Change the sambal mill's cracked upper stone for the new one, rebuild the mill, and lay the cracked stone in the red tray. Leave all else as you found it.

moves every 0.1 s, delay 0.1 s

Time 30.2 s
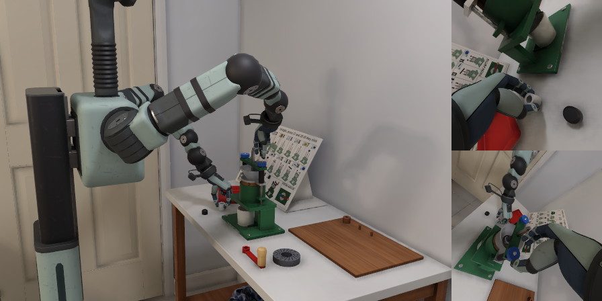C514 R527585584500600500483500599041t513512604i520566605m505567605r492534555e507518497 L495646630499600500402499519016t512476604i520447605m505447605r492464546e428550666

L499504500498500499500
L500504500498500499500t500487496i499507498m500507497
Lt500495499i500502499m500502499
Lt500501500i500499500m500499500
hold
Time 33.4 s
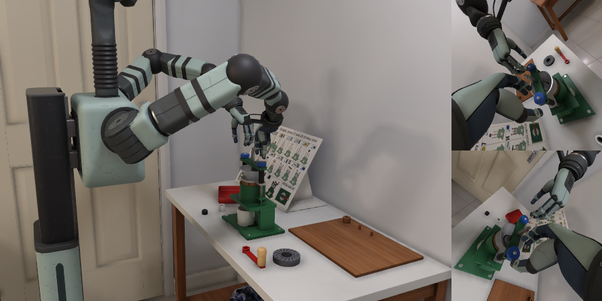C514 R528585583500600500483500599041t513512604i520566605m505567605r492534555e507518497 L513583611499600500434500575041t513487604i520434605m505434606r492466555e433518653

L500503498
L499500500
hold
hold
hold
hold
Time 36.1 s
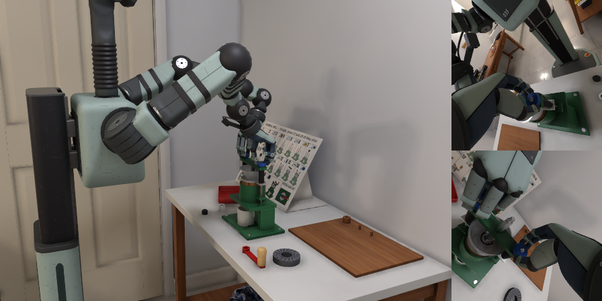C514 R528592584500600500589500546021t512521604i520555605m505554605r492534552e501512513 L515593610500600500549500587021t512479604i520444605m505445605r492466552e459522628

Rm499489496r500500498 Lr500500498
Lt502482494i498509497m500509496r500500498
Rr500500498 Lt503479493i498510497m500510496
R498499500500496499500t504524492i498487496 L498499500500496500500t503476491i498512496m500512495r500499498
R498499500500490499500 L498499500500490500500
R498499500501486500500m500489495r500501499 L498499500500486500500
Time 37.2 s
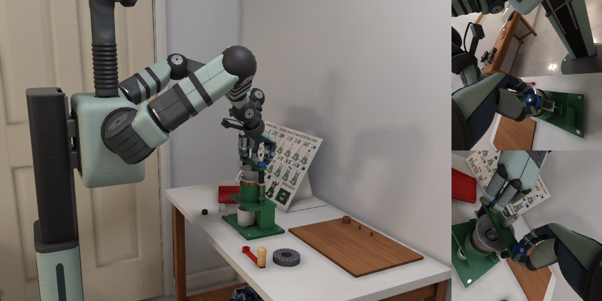C514 R528592583501600500573500568020t517521604i520555605m504552605r492535548e504514505 L514593610499600500523500597020t507478604i520446605m505444605r492464547e454521635

R497498502500487501500t495523492i498485495m501491496 L499499500500487500500t513476492m499513495
R496498502501487501500 L499499500500487500500
R496499502501487500500 L498499500500487499500
R495498502500487500500t492523492i499484495m500493497 L498499500500487499500t514475491i497509497
R495498502500486500500 L500499500500487499500e495506511
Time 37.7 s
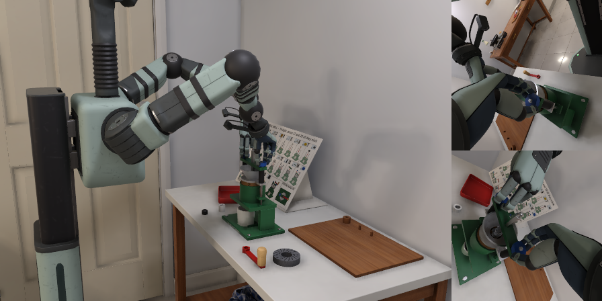C514 R529592583501600500556500583020t519521604i518556605m504551604r492536547e506516499 L514593610499600500501500600020t511478604i521448604m505444606r492464547e449520641

R495499503500486501500e505508494 L500499500500488500500
R495499502501486501500t490522492i500483494 L500499500500487499500
R495498502500485501500 L501499500500486499500m500515494
R495499502500482500500 L501499500500483499500
R495499501500478500500 L500500501500479500500
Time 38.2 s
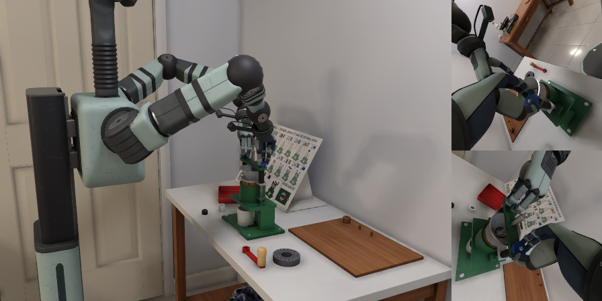C514 R529592583501600500536500593020t516522604i519557606m504552605r492536547e507518496 L514593609500600500479500598020t511478604i520448604m505444606r492464547e445522646

R497498500500481501500i498486495m501491495 L500499501500481500500
R499498499500490501500t504521493m500489495 L500499500500489500500t506477492
R499498499 L498500500
Rt507521493i497488496 Lt499481494i498510497m499512495r500499500
Lt498485495i498508497m499510496
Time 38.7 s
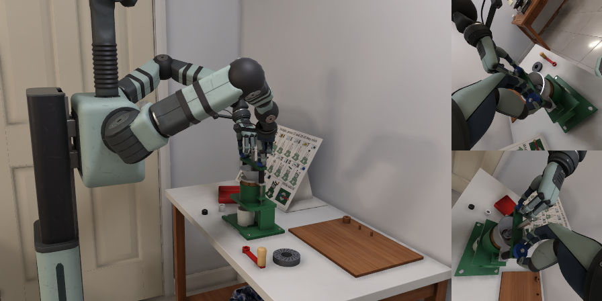C514 R528592584500600500513500599019t505523603i521554605m505554605r492536547e508520495 L515593610500600500457500590019t519477604i520445605m505445605r492464547e441522650

R499498499500493499500t504511497i499494498m500494498 L498500500500493500500t499492498i499504499m500505498
R499498499500480499500t499500500i501500500m501500500 L498500500500480500500t501500500i501500500m501500500r500501500
R499499499500466500500m501500500 L498500500500466500500t501499500
R498499499500455500500m500499500 L498500500500454500500i500501500
R498500499500448500500 L499500500500447500500t495495500m500504499r500502508
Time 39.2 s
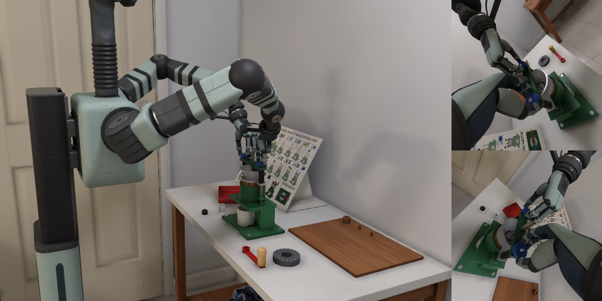C514 R528592584500600500486500599022t506521604i522556605m505555605r492536547e508521497 L515593610500600500434500575022t518478604i521444605m505443606r492464547e437522653

R499500499500446500500 L499500500500445500500t495489498i498504499m500507497r500501507
R499500499500446500500i499497499m500498499 L499500500500445500500t497484496i498507498m499510496r500500503e517485477
R499500499500446500500t500502499 L499500501500445500500t499485496r500500498
R499500498499449501500i499496499 L499500501501449500500t500487496r500500498
R499500498499455500500t508505500i498496499m500497499r500498508 L499500501501454500500r500500498
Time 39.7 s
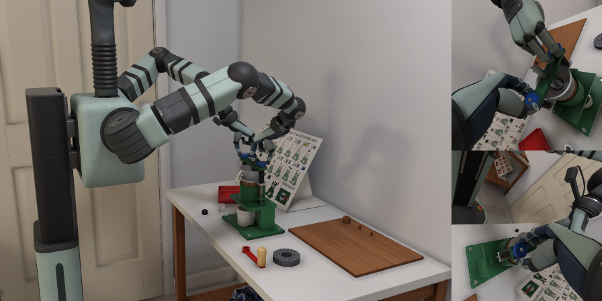C514 R528592584501600501411500545022t505521603i521556605m505555605r492536547e506524521 L515593609499600499401499488020t516476605i520444605m505442606r492466552e441515644

R499500498500473500500t504502501i499498500m500498500r500499504 L498499501501472500500t499493498i499504499m500505498r500500499
R499500498500501500500t499499500i501500500m500499500r500501498 L498499501500500500500t499500500i500499500m500499500r500500501
R499500498499528500500i501500500m500501500r500501495 L498500501500526500500t499500500e484509530
R499500499499547500500t497499500r500501497 L497500501500545501500t498500500i500499500m500498500
R499499499500555500500t499498500i500501500m500501500 L498500500500555501500t498500500i500499500
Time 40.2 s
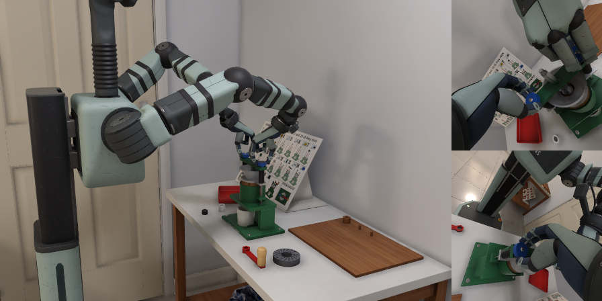C514 R528592584500600500402500522023t506521603i522558606m505557606r492535548e505526529 L515593610500600500407500463023t518478605i520443605m505442605r492466551e445512637

R499498499500558500500t500498500i500502500e512494440 L499500499500558500500t498501500m500498500
R499498499500558500500t500495500i500506500m500505500 L499499498499559500500t498505500i500497500m500495500
R499498498500557500500t504493501i499508500m500509500r500499504 L499499498499559500500t498509500i500493500m500492500r500500502
R498498498500557499500t505494501i499506500r500498505 L500498499499559499500t498507500m501494500r500500503e513512499
R499498499500557499500t506497501r500498505 L500499500499558499500t498504500i500497500m501498500
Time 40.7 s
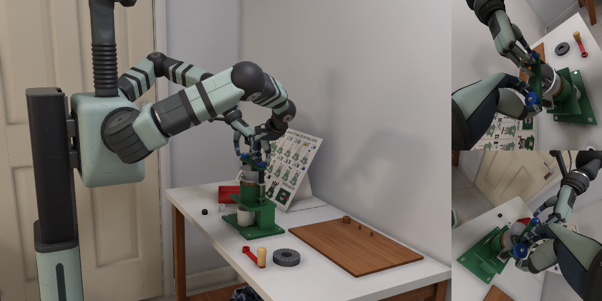C514 R528592584500600499468501595034t506516604i522563606m505562606r492535548e509522500 L514593610499600501420499560033t515483605i520437606m505436606r492466552e436521653

R499499500500557500500t505507500i499494499m501494499r500499505e496493498 L499499500499558500500t498493500i500506500m500506500r500500502
R500499501500557500500i499494500m501494500 L499500500500557500500t498493500i500509500m500510500
R500500500500557500500i499495500m500494500 L499499499500557500500i500506500m500506500
R499499500500557499500t500504500i500495500m500495500 L499499499500557500500t500495500i500505500m500505500
R498499500500551499500t500499500i500499500m500499500 L498498499500551500500t500496499i499502499m500502499
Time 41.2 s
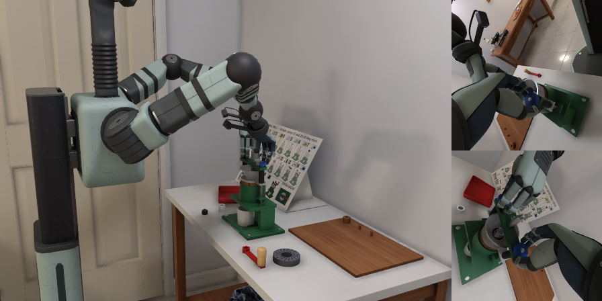C514 R528592584499600499565501576028t512520604i520560605m505560606r492533555e506516502 L515593610500600500511500599026t513480605i520441606m505441606r492466555e452521639

R499499501500541499500t501504499i500498499m500498499r500500499e486495547 L498499499500540500500t501491497i499505498m500504498r500500499
R499499501500520499500t502510498i499496499m500496498r500500498 L498499499t500485495i499506498m500506497r500500497
R499500500500495500500t502515496i499494498m500494497r500500497 L498499499500494500500
R499499499500472500500 L498499498500471500500t499486496i500506499
R499499499500455500500t501514496i500495499m500494498r500500498 L498499498500454500500m500506498r500500498
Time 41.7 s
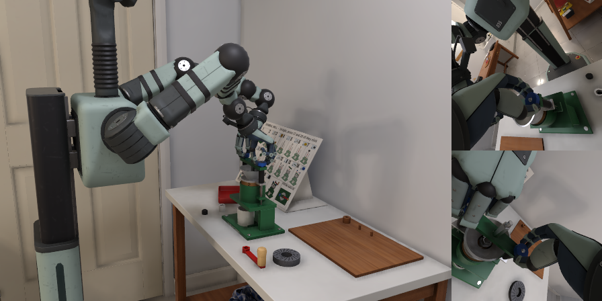C514 R528592584500600500594500535023t513521604i519556605m505557604r492534554e501512517 L515593610500600500558500581022t514478604i520444605m505443605r492466553e461523625

R500499499500445500500r500500498e518520449 L499499498500446500500i499505499r500500498
R500499500501442500500r500500498 L499499499500444500500r500500498
R500499500501442500500t499513497m500493498r500500498 L499499499500443500500e463508543
R500499500501442500500 L499499500500443500500r500500498
R500499500501442500500r500500498 L499499500500443499500
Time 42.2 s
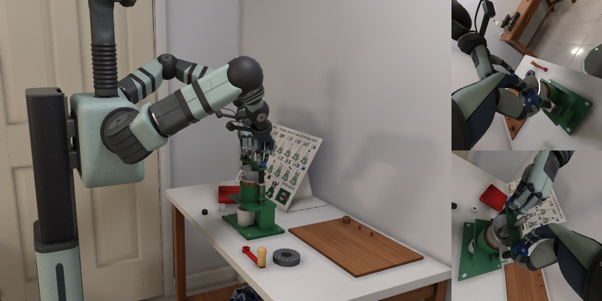C514 R528592584500600499529501596022t514522604i520556605m505557604r492534551e508520496 L514593610499600501469499595021t512478604i520445605m506443604r492466550e443522648

R500499500501442500500 L500499500500443499500
R500499500501442500500 L500499500499443499500t503486496r500499498
R500500500501442501500r500501499 L500499500500442499500e509487486
R500500500500442501500 L500499500500443500500
R500500500500442500500 L499499501500442500500
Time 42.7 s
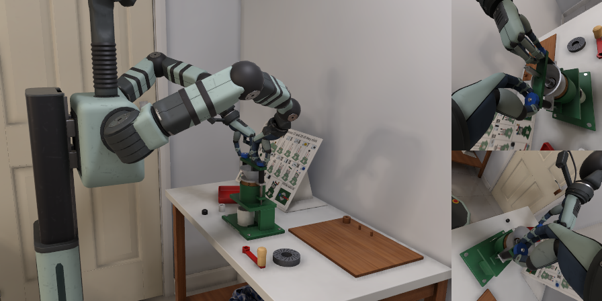C514 R528592584500600500432500573022t514522604i520556605m506557605r492534548e509522510 L514593609499600500402499521021t512477604i520444605m506442605r492465547e437520651

R499500500500448500500 L499499501500449499500
R499500500500459500500t498513496r500501499 L499499501500460499500
Rt499506498i499497499m500496499 Lt500494498i500503499m500504499
R498499500499505499500t501500500i500499500m500499500r500499500 L499499501500505500500t499500500i500500501m500500501
R498500500499529499500t500499500i500501500m500500499r500499501 L498499501500528501500i500499500m500499500
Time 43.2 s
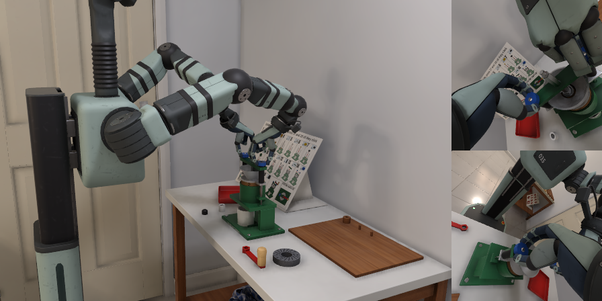C514 R528592584500600500400500504022t514523604i520557605m506558605r492535547e503528533 L515593609500600500415500448022t513477604i520443605m506442605r492465547e449512633

R499500500500545500500t500499500m500501500 L498500500500545501500t499500500e472517545
R499499500500554500500i500501500 L499500500500555500500i500499499m500499499
R499498500500557500500t501499500i500501500m500501500e513497441 L499500499500558499500t500501500i500499500m500498500
R498498499500557499500t501495500i500505500m500504500 L499499499500558499500t500505500i500496500m500494500
R498498498500556499500t501493500i500507500m500506500r500500503 L499498498499558500500t500508500i499493500m500493500r500501504
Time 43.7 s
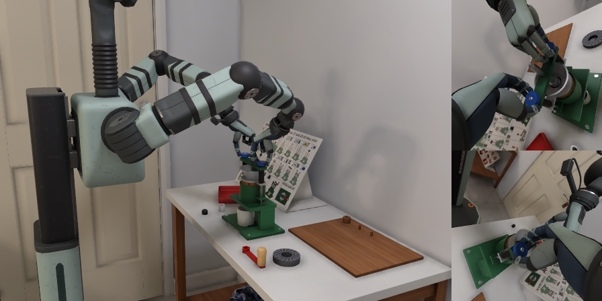C514 R528592584500600499433500574027t512519604i521558605m506559605r492534548e509523511 L515593610499600501402499522026t512479604i520440605m506440605r492465547e437519651

R499498499500557499500r500499505 L499498499499558500500i499495500m500496500r500501505
R500499500500557500500t499497500m500503500r500499505e498498481 L500499500499558500500i500498500r500500506
R500500500501557500500t499506500i499495500m500495500r500500505 L500500500500557499500t500495500i500505500m500504500r500501505
R500500500500557500500i499492500m500495500 L499500499500557500500i500509500m500508500
R499499500500557499500i500495500m500495500 L498499499500557500500i500505500m500510500
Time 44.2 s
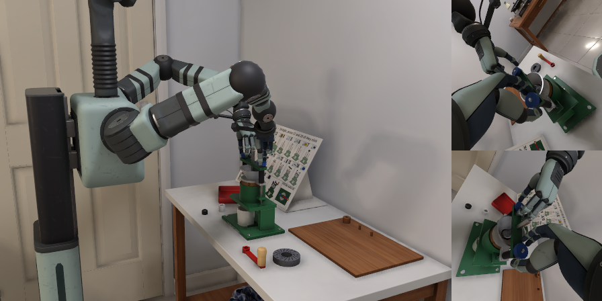C514 R528592584500600499529501596037t513514604i520564605m506564605r492533554e508521495 L515593610500600501470499595037t512486604i520436605m506435605r492466553e443522648

R499499500500557499500t500504500i500496500m500495500e488484550 L498498499500557500500t500496500i500505500m500505500r500500501
R499499501500551499500t500504500i500496500m500495500 L498498500500551500500t500497500i500504500m500504500
R499499501500540499500 L498499499500541501500t500501500i500501500m500501500
Ri500499500m499499500 L498500499500519501500t500496499i500502499m500503499r500500499
R499500500500495500500t501508498i499498499m499497498r500500498 L498500499500493500500t500490498i499504499m499505498r500500498
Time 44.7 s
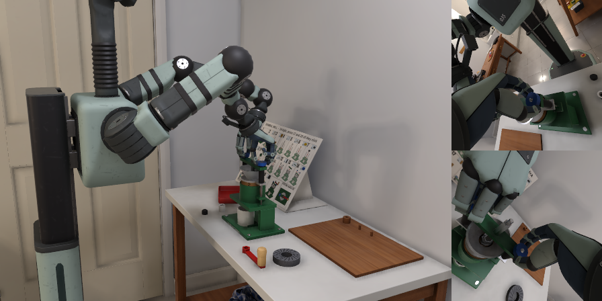C514 R528592584500600500594500534025t512520605i520557605m506557606r492534556e502513517 L515593610500600500559500580025t513481604i520443606m506443605r492467555e461523625

R499500499500472500500t502514496i499495498m499494497 L498500500500471500500r500500497
R499500499500455500500t502515496r500500497 L498499500500455500500t501491498
R499499499500445500500i499494499m500493498e517520448 L499499499500445500500t502491498m500504499r500500498
R499499500500442500500t499514496r500500498 L498500499500442500500t503489498i500504499m500505499r500500498e462507551
R500499500501442500500r500500498 L498499500500442500500t503491498m500504499r500500498
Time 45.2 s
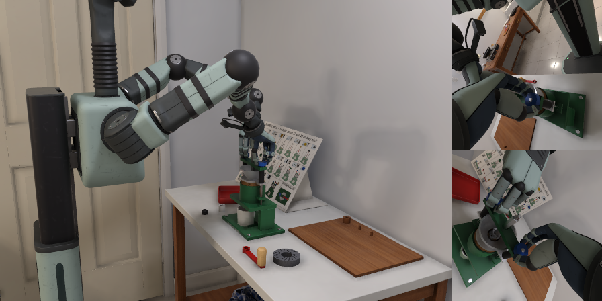C514 R528592584500600499565501576022t514522604i520556605m505556605r492534553e506517502 L515593610500600500510500599023t511479604i519444605m505444605r492466552e452521639

R500499500501442500500r500500498 L498499500500444500500t503489498r500500498
R500499500501442500500 L498500500499443499500t503488497i499505499m500506498r500500498
R500499500501442501500t498514496r500500498 L498500500499443499500r500500498
R500499500501442501500 L498500499500443500500t503486496i499508498m500509497r500499498e496494499
R500500500501442500500 L498500499500443500500t503487497
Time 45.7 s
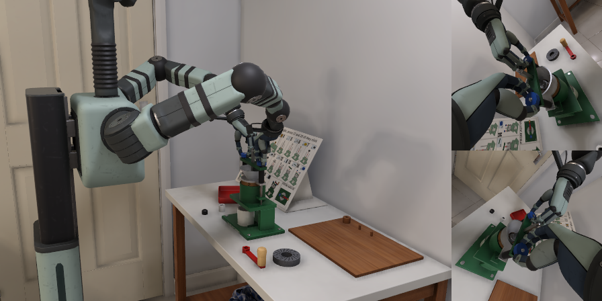C514 R528592584500600499467501594022t514522604i519556605m505556605r492534550e509523500 L515593610500600500419500559022t512478604i520443605m505443605r492466549e435523654

R500500500501442500500t497513496r500501498 L498500499500443500500
R500500500501442500500 L498500499500443500500
R500500500500447500500 L499500499500449500500r500499499e535484454
R499500499500459500500 L499500499501460500500
R499500500500474500500i500493498r499501499 L498500499501474500500e519492468
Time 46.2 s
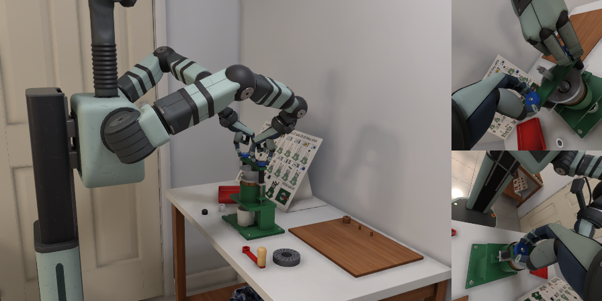C514 R528592584500600500402500522022t514522604i519557605m505557605r492535548e504526529 L515593610500600499407500463022t513478604i520443605m505444605r492465548e446515640

R499500500500487499500 L498499499501488500500t501489497i499507498m500507498r499499500
R499500500500496499500 Lt501490497m500506498
Lt501489497
Lt501487497i499508498m500508497
R499500500500506500500t499506499i499497499m500496499 L499500499500506501500t501494499i499504499m500504499
